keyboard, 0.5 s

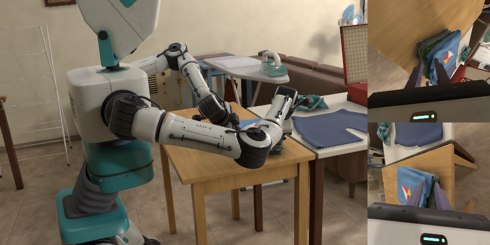R 304 491 1259, 7 73 68, -2 68 -73, 34. L 167 489 1261, 44 67 60, 2 -68 74, 34. Base. Camera 582, -3 31 95, 100 9 0

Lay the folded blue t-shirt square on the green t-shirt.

R> d1 r38 s10 k5 q1 j2 z6 L> r39 s9 k5 z6
